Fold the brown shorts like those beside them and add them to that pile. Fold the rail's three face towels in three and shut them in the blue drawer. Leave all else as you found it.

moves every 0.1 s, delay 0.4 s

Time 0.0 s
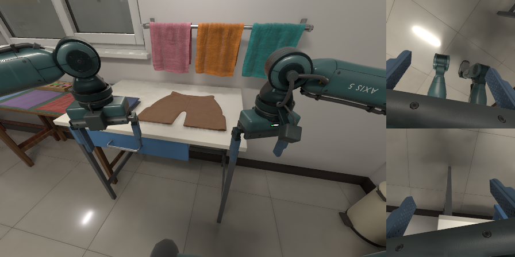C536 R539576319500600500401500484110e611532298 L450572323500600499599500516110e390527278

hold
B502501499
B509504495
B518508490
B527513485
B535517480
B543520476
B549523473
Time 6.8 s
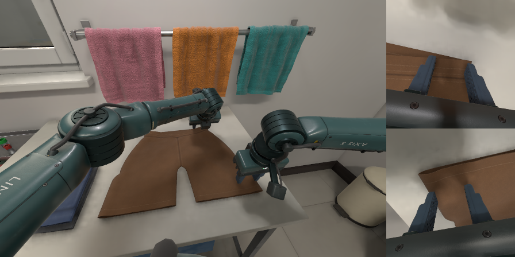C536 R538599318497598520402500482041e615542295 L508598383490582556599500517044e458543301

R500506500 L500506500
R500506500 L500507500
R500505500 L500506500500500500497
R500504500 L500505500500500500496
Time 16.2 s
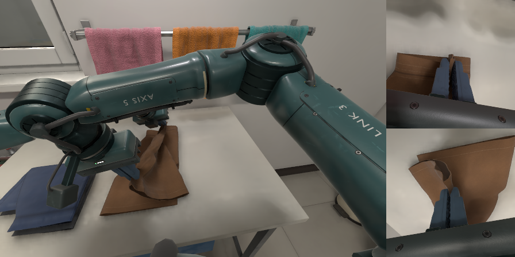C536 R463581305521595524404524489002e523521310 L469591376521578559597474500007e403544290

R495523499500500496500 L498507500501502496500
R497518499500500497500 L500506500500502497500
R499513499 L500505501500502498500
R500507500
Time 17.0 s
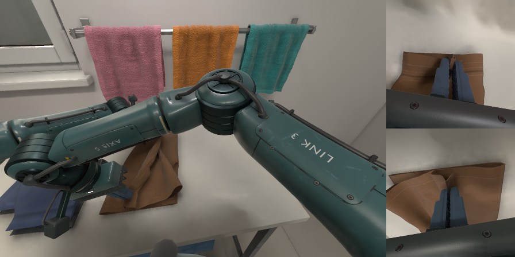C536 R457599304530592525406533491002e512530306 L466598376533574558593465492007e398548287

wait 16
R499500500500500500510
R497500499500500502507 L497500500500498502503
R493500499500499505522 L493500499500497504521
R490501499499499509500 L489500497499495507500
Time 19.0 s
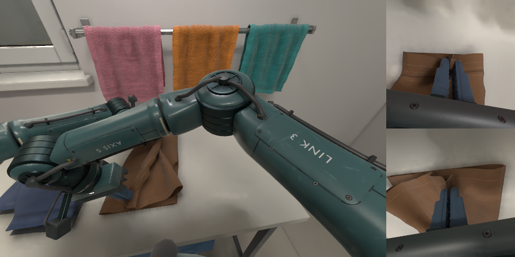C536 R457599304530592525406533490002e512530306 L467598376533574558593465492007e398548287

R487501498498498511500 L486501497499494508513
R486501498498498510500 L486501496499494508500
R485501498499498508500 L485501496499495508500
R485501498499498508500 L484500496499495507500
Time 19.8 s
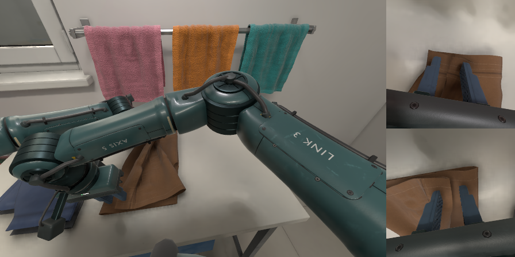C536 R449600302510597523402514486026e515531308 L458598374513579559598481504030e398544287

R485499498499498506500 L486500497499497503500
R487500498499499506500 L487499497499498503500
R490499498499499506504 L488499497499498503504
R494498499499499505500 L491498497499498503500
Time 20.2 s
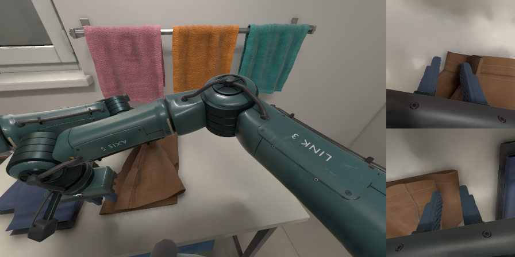C536 R442600301500598521401504484026e514532308 L451598372504581559599489510030e397542286

R498496500500499504506 L494497498499498502500
R499494500500499503500 L495495498499499502500
R499491500500500503500 L495492497499499502503
R500489500500500502500 L496490497499499502500
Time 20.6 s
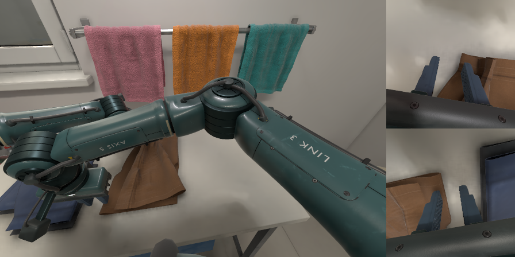C536 R438599300492598520402496482030e514533308 L446597371498582558599493513034e395541285

R500487500500499502505 L497489497499498502500
R499485500499499502500 L498488497498498502500
R500484500499500502500 L498486497
R500484500500500502500 L498486497499499501500
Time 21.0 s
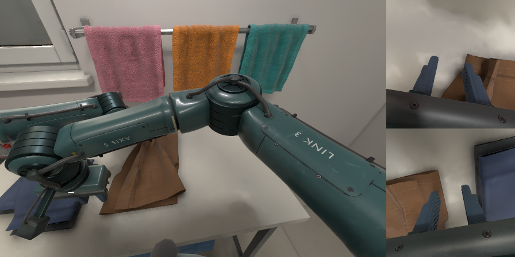C536 R437596300488597519402492482033e516532309 L444595370495582557599496514037e395539285

R500486500500499502500 L499488497499499501503
R500489500 L500490498499499501500
R500492500500500501503 L500493499
R499495500 L500496500500500501500
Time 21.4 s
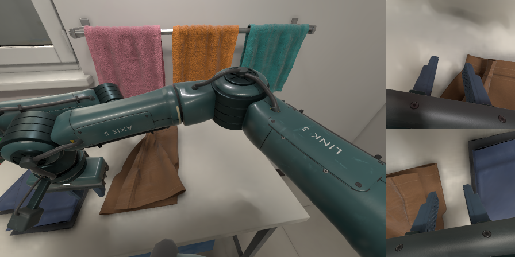C536 R437589300485597519403488481038e518529310 L443589368492583555599498517037e395536284

L500499500
R500500500
hold
hold
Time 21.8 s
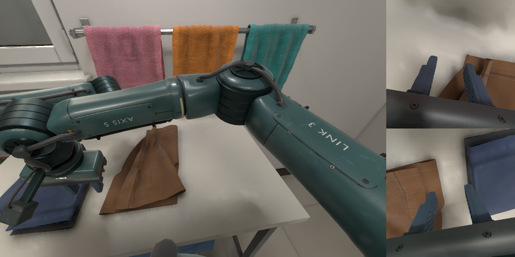C536 R437586300483597519403487480041e519527310 L443586368491584554598500518040e395534284

hold
R506501503499500499497 L506500502
R513501506 L512500505e510497507
R520503508499500498500 L519500508501500500500e516496511
R523504509499501496496 L522500510
R523506509499501496500 L521500510501500500500
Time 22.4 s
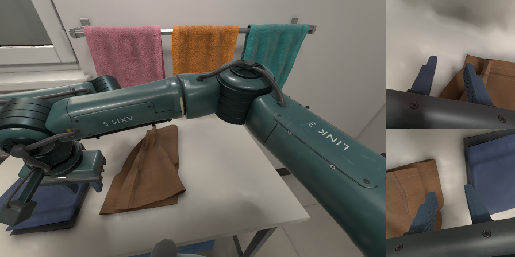C536 R437586300483597519403487480040e520527310 L443586368490584554598500517040e396534285

R523507509499501496500 L519500510501500500500
R521509508499500496500 L517501509
R520511508498500495496 L515504509501500500500
R518515507498501495500 L512510509
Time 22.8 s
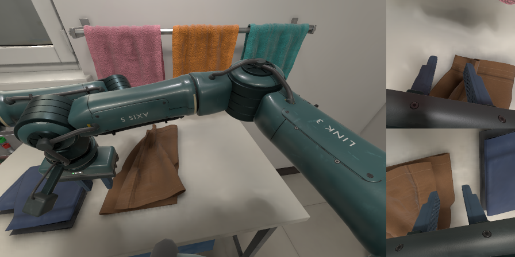C536 R444586303487598517402490481034e525527313 L450585371490583555598500517040e401533288

R516518506498501495500 L510516508
R509519503498500497500 L506519506
R503517501 L502518504
R500513500 L499514502
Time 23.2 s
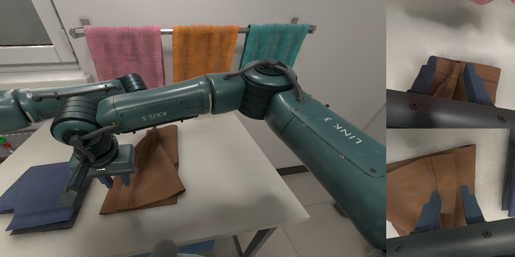C536 R453590307492598516402495482030e531528315 L457586375490582556598500518040e408534293

R500509500 L499511501
R500505500
hold
hold
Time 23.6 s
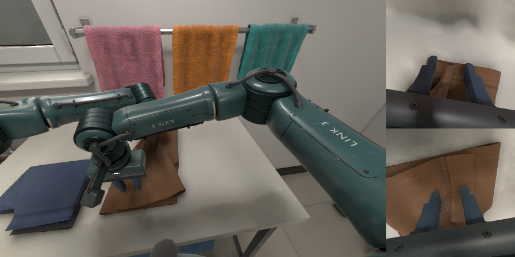C536 R458598308497599513402500482030e533532316 L460593377490582556598500518040e411538295

hold
L500500500
hold
R500501500
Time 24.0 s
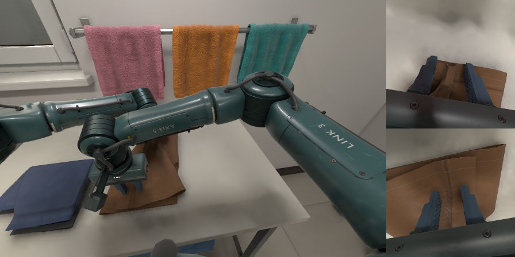C536 R458600309497599513402500482030e532533317 L460596378490582556598500517040e411540295

R500502501
R500503501
hold
R500502500
hold
R500502500
hold
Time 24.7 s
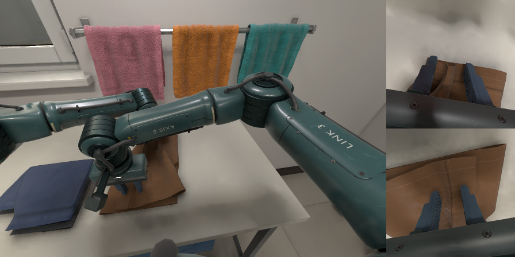C536 R458601309497599513402499482030e532534317 L460596378490582556598500517040e411540295

R500501500
hold
hold
R500501500
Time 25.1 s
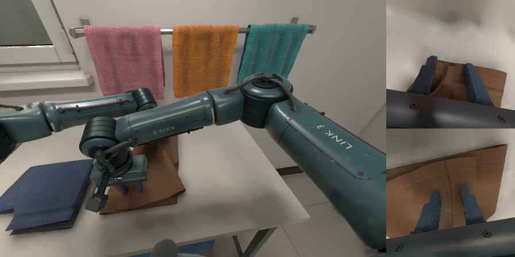C536 R458602309497599513402499482030e532534317 L460596378490582556598500517040e411540295

R500503501
R500504501
R500503501
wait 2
R500502500500501500495
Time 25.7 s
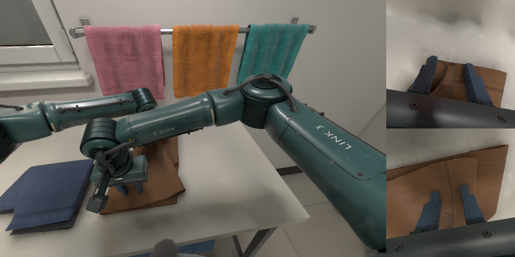C536 R458602309497599513402499482030e532535317 L460596378490582556598500517040e411540295

hold
hold
hold
R500501501500500499494
hold
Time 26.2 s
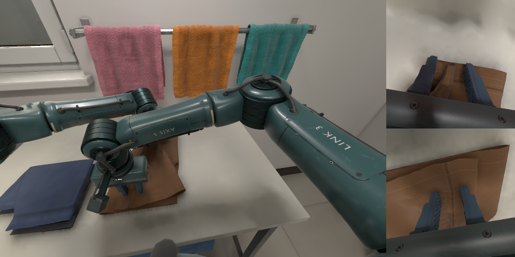C536 R458603309497599513402499483027e532535317 L460596378490582556598500517040e411540295

R500502500
hold
R500502500500500500495
hold
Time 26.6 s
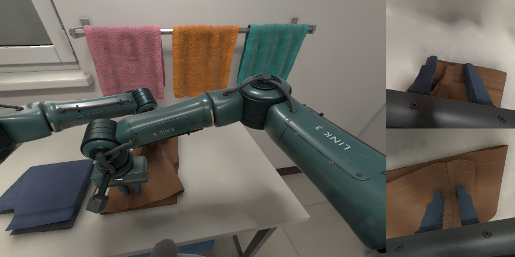C536 R458602309498599513401500483020e532535317 L460596378490582556598500517040e411540295

R500501500
hold
R500502500501500500495
hold
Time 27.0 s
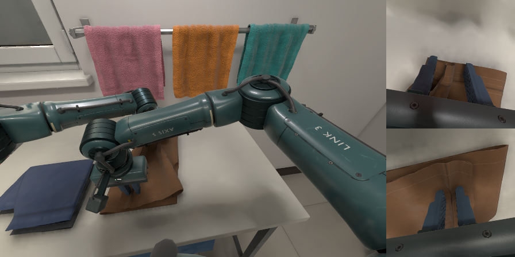C536 R458603309498599513401500483015e532535317 L460596378490582556598500517040e411540295

hold
hold
R500501500499500500497
R500501500499500500497
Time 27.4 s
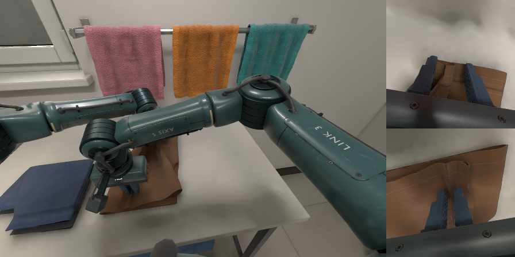C536 R458603309498599513401500483010e532535317 L460596378490582556598500517040e411540295

R501502501500500500500
hold
R501502500500500500495
hold
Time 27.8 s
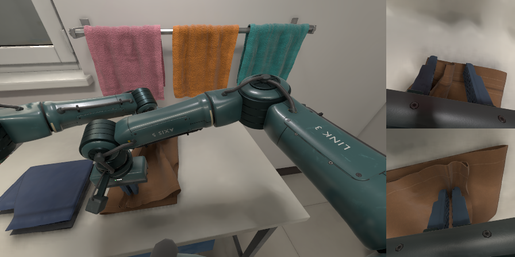C536 R457602309498599513401500483006e532535317 L460596378490582556598500517040e411540295

hold
R500501501
hold
R501502500
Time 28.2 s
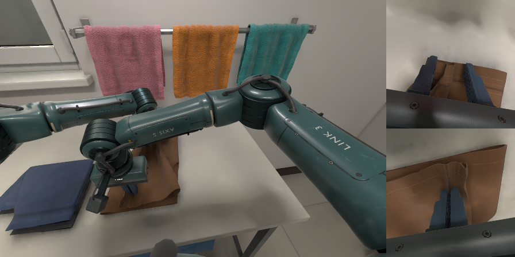C536 R458603309497599513401500483002e532535317 L460596378490582556598500517040e411540295

R501502500
hold
hold
L500500500500500500460
hold
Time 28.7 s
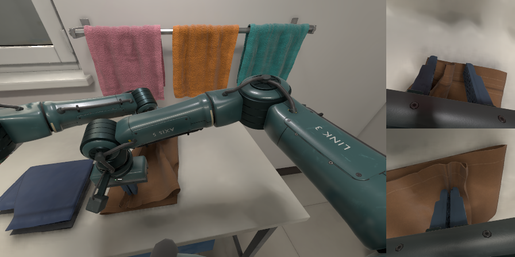C536 R457603309497599513401499483002e532535317 L460596378490582556598500517040e411540295

hold
hold
hold
hold
hold
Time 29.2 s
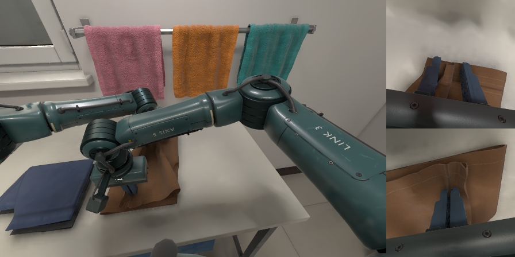C536 R457603309497599513401499483002e532535317 L460596378490582556598500517025e411540295

hold
hold
hold
R500498500500500499500 L500500500501501499500
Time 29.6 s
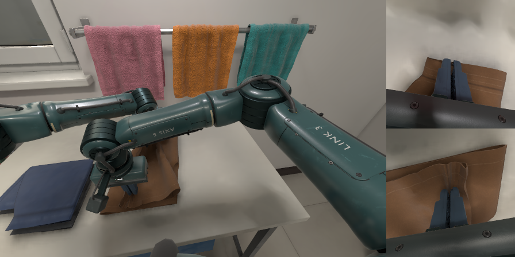C536 R457603309497599513401499483002e532535317 L460596378490582556598500518003e411540295

R499494500 L499499500501502497500
R497489499501500498500 L497498499501503495500e489499495
R495487498501500498500 L497498499501504495500
R494489498501500498500 L497498499501505494500
R493493499501500498500 L496499499501505494500
R492497498500500498500 L495501499501505493500
R490499497500501498500 L496502499501505492500
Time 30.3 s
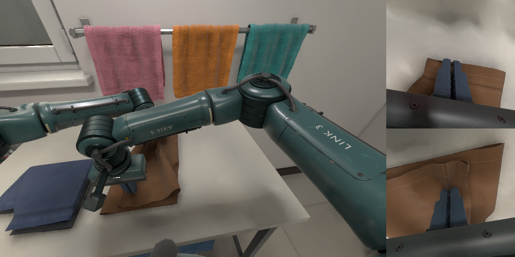C536 R457600309499599514401501483002e531533316 L460596378495582557599496515003e409540294

R488500497500501498500 L496502499501505492500
R487500498501500498500 L495502499502506493500
R487500498501500498500 L495503498502506493500
R488501497500500498500 L496503498501506492500
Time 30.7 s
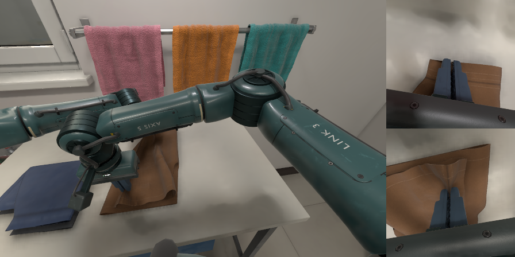C536 R454597308502599515402504483002e527532314 L458595377506581559599487508003e403541291

R489502497500500497500 L496504499501506491500
R490504498501501497500 L496505499502506491500
R491506498501501497500 L497505499501506492500
R493507498500500497500 L498504499501505493500
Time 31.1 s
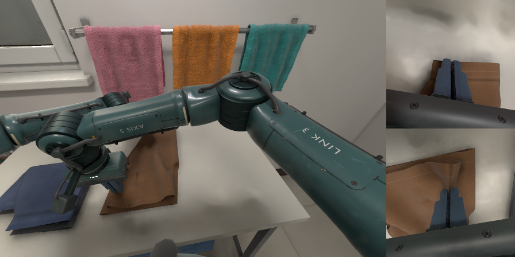C536 R449597307505599516402508484002e520532311 L456596377519578559597476500003e397545286

R494506499500500498500 L498503500501504495500
R496504499 L498503500501503496500
hold
hold
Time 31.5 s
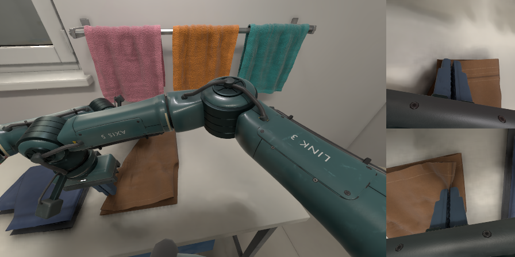C536 R444599306510598516402513485002e512534307 L455598376535573558592463490003e392550282

hold
R494498500499500502525e498507500 L493498497500500501526
R489494499499499504534e498510500 L487495495499500502534
R493482501499499507500e507501505 L484485494499500505500e493485494
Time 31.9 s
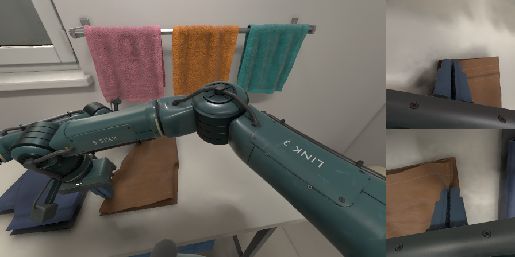C536 R443600305511598516402514485002e511535306 L454599376541571558590459486003e391552281

R500470503499499508527 L488475493499501508528
R506467506498501508500 L492473493499501509500
R509473506498503507500 L496480493499502507500
R513479508498506505500 L499484494499503506500
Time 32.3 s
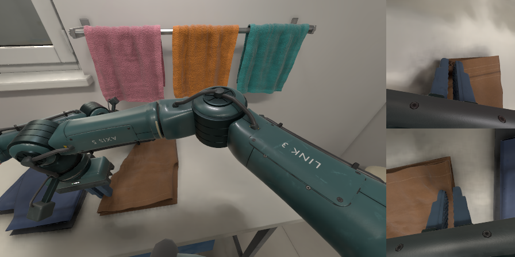C536 R441599305508598515402511484014e511537306 L451598375540572558591460487013e389551279

R516482509497508504500 L501485494500503506500
R519484510497509503500 L501486494500504505500
R521486511497509503500 L500488494499504505500
R524487512498509504503 L501489494499504505500
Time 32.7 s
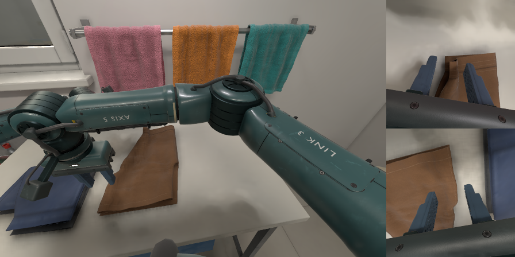C536 R442587307498599513401499485041e518532310 L447589372533576556594470486041e388543278

R528488514498509504500 L502489494500504505503
R532488516497508504500 L502490495500503505500
R534490516497508503500 L501492495500503505500
R537493517497509503500 L501494495500504505500
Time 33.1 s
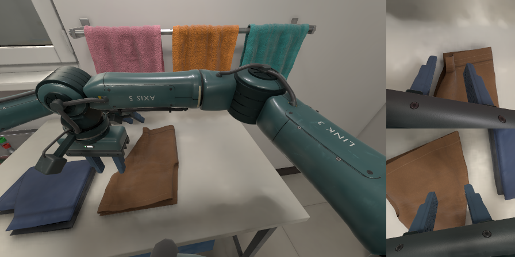C536 R451580312493599509400493499041e532529316 L448582369529580553596479480041e388539278

R538494518497508503500 L501495495500504505500
R538495518498508503500 L501497495499503505500
R534497516498507503503 L502498496499503504500
R526499513498505502500 L501499497500502503500
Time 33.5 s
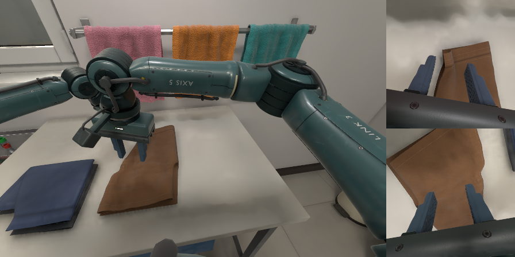C536 R463575318489599507401488511044e544529319 L448578367526581552596485476044e388537278

R519500510499503501500 L501500498500501502500
R510500505
hold
R500500500
